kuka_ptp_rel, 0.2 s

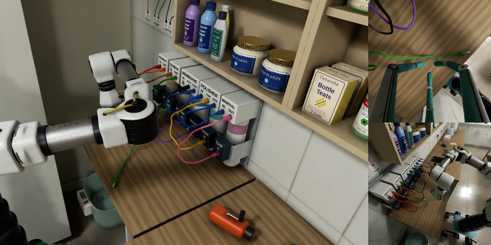R joints 103 25 -89 102 -91 100 68, 489 -27 105, 14 -15 -98, -98 -16 -12, 30, tips 0 -22 200, 19 11 200, -18 11 200. Torso joints 294. Base. Camera 126 -899 780, 51 67 -54, 82 -57 8

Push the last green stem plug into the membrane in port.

PTP_REL {A1 2.66, A2 -0.68, A3 -4.79, A4 -1.87, A5 4.72, A6 -0.15, A7 5.54}
GRIP(30.1)
